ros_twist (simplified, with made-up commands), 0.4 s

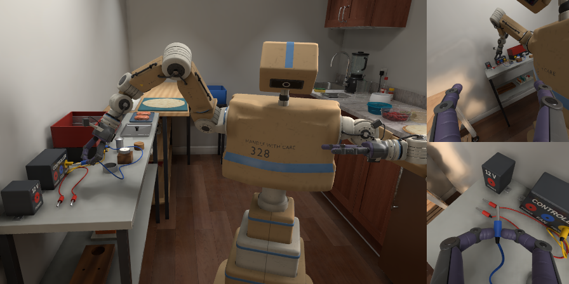R 344 -624 102, 50 -34 -80, -57 -82 -1, 8, tips 0 -13 130, 0 12 131. L 258 151 215, 7 -99 -7, -96 -5 -27, 126, tips 0 75 146, 0 -74 147. Base. Camera 1151 4 525, -92 -22 -34, -24 97 3

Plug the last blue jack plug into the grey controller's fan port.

right_twist: {linear: {x: -0.064, y: -0.092, z: -0.022}, angular: {x: -0.01, y: 0.00, z: -0.68}}
right_gripper: {position: 0.000}
right_thumb: {thumb_x: 0.000, thumb_y: 0.000, thumb_z: 0.000}
right_index: {index_x: 0.000, index_y: 0.000, index_z: 0.000}
left_twist: {linear: {x: 0.000, y: 0.000, z: 0.000}, angular: {x: 0.00, y: 0.00, z: 0.00}}
left_gripper: {position: 0.126}
left_thumb: {thumb_x: 0.000, thumb_y: 0.000, thumb_z: 0.000}
left_index: {index_x: 0.000, index_y: 0.000, index_z: 0.000}
cmd_vel: {linear: {x: 0.000, y: 0.000}, angular: {z: 0.000}}
